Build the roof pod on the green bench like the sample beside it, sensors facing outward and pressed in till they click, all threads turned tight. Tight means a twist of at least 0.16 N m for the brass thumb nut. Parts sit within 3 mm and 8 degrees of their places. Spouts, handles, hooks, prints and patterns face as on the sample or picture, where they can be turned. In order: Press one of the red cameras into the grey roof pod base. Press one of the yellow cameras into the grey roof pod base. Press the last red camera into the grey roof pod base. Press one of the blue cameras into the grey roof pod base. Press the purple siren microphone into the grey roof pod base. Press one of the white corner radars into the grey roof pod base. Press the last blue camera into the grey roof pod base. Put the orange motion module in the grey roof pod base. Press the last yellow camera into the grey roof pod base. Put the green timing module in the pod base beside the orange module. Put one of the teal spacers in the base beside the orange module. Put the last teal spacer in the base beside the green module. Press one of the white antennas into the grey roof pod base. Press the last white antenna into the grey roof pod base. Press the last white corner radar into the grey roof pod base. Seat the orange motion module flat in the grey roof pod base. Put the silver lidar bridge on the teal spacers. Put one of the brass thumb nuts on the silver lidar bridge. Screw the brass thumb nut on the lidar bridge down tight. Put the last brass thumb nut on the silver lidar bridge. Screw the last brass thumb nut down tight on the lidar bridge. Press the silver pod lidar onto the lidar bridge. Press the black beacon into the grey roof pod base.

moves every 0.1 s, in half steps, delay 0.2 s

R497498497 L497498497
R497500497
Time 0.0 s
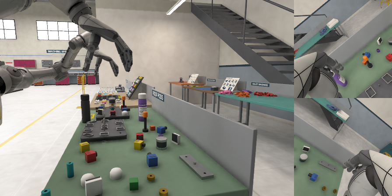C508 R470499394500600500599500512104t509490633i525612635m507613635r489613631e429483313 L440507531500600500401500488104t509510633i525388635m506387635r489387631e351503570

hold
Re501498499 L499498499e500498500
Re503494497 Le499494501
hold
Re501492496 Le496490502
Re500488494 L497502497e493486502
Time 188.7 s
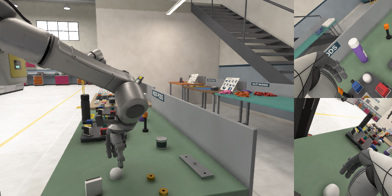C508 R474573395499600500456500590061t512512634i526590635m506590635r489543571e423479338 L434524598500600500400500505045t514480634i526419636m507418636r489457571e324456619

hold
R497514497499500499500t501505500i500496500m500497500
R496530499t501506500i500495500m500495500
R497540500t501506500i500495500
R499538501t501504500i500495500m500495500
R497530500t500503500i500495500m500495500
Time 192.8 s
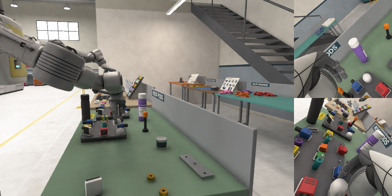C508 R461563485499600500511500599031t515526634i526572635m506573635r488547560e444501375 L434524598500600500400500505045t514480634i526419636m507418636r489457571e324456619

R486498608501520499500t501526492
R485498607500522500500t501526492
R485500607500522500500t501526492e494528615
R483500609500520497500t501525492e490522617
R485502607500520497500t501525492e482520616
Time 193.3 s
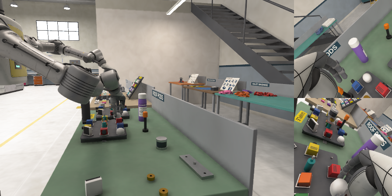C508 R457563518498600499531501595031t515526634i526572635m506573635r488547560e445514409 L434524598500600500400500505045t514480634i526419636m507418636r489457571e324456619

R485516594501518499500t501525492e475520606
R489528579501516499500t501525493
R493532550500510497500t501525493
R497526524500506497500t500525493
R500516506t500526493
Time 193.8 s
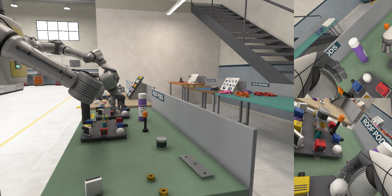C508 R453566542499600500545501589031t515526634i526572635m506573635r488547560e440518431 L434524598500600500400500505045t514480634i526419636m507418636r489457571e324456619

R499506499t500526492
Rt500526492
Rt500526492
Rt500526492
Rt500526492
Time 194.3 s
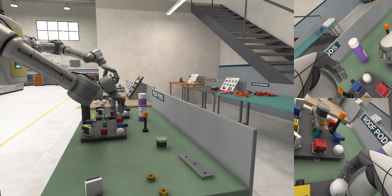C508 R453570546500600499547501588031t514526634i526572635m506573635r488547560e438520435 L434524598500600500400500505045t514480634i526419636m507418636r489457571e324456619

Rt500526492
R500496494t500525492
Rt500525492
Rt500525493
R499498499t500525493
Rt500525493
R499504499501500501500t500526493
R500518497500500503500t500526492
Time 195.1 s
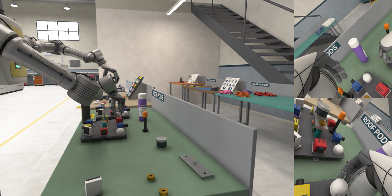C508 R453570546500600499547501588031t514526634i526572635m506573635r488547560e438520434 L434524598500600500400500505045t514480634i526419636m507418636r489457571e324456619

R500524497500500503500t500526492
R500520497t499526492
R498516496t499525492
R497514497t499525492
R499510499t499525492
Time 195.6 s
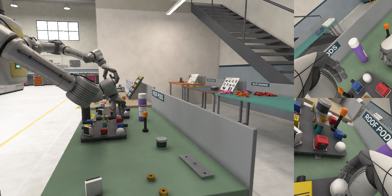C508 R454575546498600499547501588031t514526634i526572635m506573635r488547560e437522435 L434524598500600500400500505045t514480634i526419636m507418636r489457571e324456619

Rt499525493
Rt499526492
Rt499526492
Rt499526492
R498502496t501537487i498482494m500483493
Rt502542483i497479492m500480491
R500506497t502543483i497478492m500479491
R499512499t502543482
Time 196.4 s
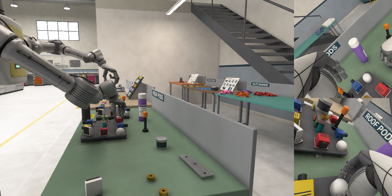C508 R453576546498600500547501588030t515526634i526571635m506572635r488547560e436523434 L434524598500600500400500505045t514480634i526419636m507418636r489457571e324456619

R497518497t502543482
R497524497t502543482
R497530497t505544482
R498536496t505544482
R498538496t505544482
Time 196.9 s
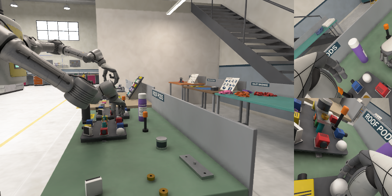C508 R453577546499600500547500588030t514525634i526571635m507572635r488547560e435523435 L434524598500600500400500505045t514480634i526419636m507418636r489457571e324456619

Rt505544482
Rt505544482
Rt505544482
Rt505545482
R497530495t505545482
R498518496t505545482
R497508497t505544482
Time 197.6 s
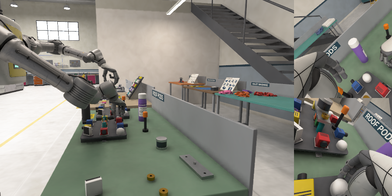C508 R454577546499600500547501588030t514525634i526570635m507571634r488547560e435523435 L434524598500600500400500505045t514480634i526419636m507418636r489457571e325456619

R497498497t505544482
R496492496t505544482
Rt505544482
R497494497t505543483m498479491
Rt505543482
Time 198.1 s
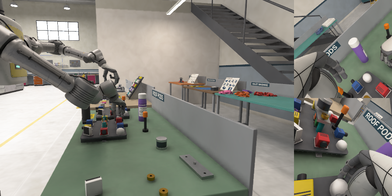C508 R454577546498600499548502588030t514526634i526571635m507572635r488547560e435523435 L434524598499600500400499505045t514480634i526419636m507418636r489457571e324456619

Rt505543482i496478492
R499496499t502523494i498489497m500489496
R499498499t500499500i501500500m501500500
Ri501500500m501501500
Ri500501500
Rt500501500m500501500
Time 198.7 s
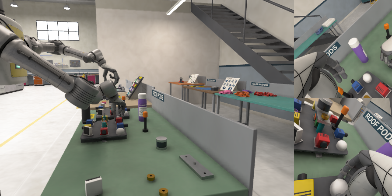C508 R453577546498600500547501588031t514524634i526571635m506572635r488547560e435523435 L434524598500600500400500505045t514480634i526419636m507418636r489457571e324455619

Rt500500499i500501500
Rt499496499i500505499m500505499
R500496497t500497500i500505500r500499503
R500484497t499496500i499507500m500507500r500499505
R501466490r500499506e517480496
R504446474500496500500t500500501i499503500r501499506
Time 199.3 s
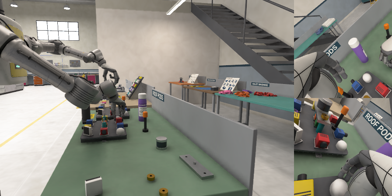C508 R453576546498600500548501588042t514520634i526577635m506578635r488546562e435523435 L434524598500600500400500505045t514480634i526419636m507418636r489457571e324456619

R511440451500492500500r501499505
R522458421500488500500t500501500i500501500r500498504
R528480399500484500500
R529494389499482501500
R529498386499482501500r500500501e518470393
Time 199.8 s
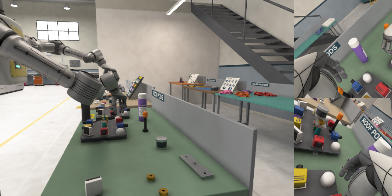C508 R457565533499600500542501591046t513519634i525582635m506582635r489544570e442517424 L434524598500600500400500505045t514480634i526419636m507418636r489457571e324456619

R528500388500482503500e514464394
R526500389501482501500e508460398
R526498387500482500500e503456401
R523498384499482501500
R520500384499480501500
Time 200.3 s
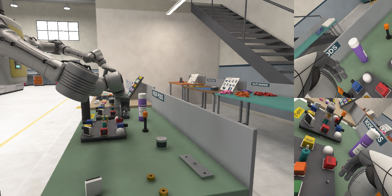C508 R465564504499600500526500597047t513519634i526582635m506582635r489544571e446510395 L434524598500600500400500505045t514480634i526419636m507418636r489457571e324456619

R518500384500480500500
R515500384500482500500
R512500385499482501500
R509500385499482501500
R506498385499482501500
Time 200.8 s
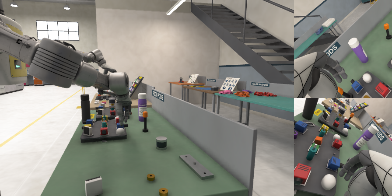C508 R470564474500600500509500600047t513519634i526582635m506582635r489544572e443497369 L434524598500600500400500505045t514480634i526419636m507418636r489457571e324456619

R502498384499482501500
R501498385500482500500
R496500384500482500500
R493500384499482501500
R491500384499482501500
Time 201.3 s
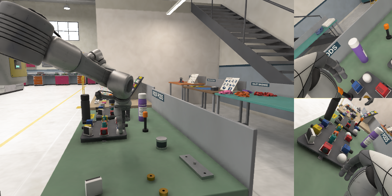C508 R471564444500600500492500600047t513519634i526582635m506582635r489544572e435483351 L434524598500600500400500505045t514480634i526419636m507418636r489457571e324456619

R489500386499482501500
R486500386499480501500e463474464
R484500386501480501500e463474467
R481502386501482501500e466476469
R481504386499482501500e467478474
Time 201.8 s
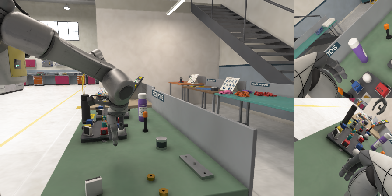C508 R468564410500600500473500596047t513519634i526582635m506582635r489544572e421473335 L434524598500600500400500505045t514480634i526419636m507418636r489457571e324455619

R481504386499482501500
R478506389499482501500
R477514399499484501500
R482512412499488499500
R487512440500490500500
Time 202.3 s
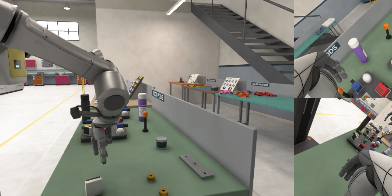C508 R464566384499600500459499591047t513519634i526582635m506582635r489544572e414469330 L434524598500600500400500505045t514480634i526419636m507418636r489457571e324456619

R491510465
hold
R498500496497500500500
hold
hold
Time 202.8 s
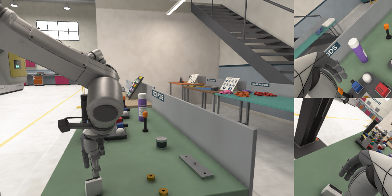C508 R462568372499600500454500589047t513519634i526582635m506582635r489544572e410468328 L434524598500600500400500505045t514480634i526419636m507418636r489457571e324456619

hold
hold
R497498503
hold
hold
hold
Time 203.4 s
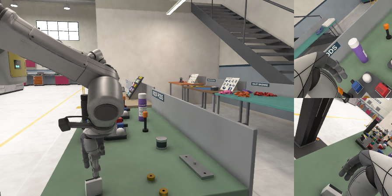C508 R462568373499600500454500589047t513519634i526582635m506582635r489544572e410468328 L434524598500600500400500505045t514480634i526419636m507418636r489457571e324456619

R499514499t500502500i500498500m500498500
R499530499501498499500t501504500i500496500m500495500
R499540501t501504500i500496500
R499540501t501504500i500496500m500495500
R497530500t501503500i500496500m500496500e513516509
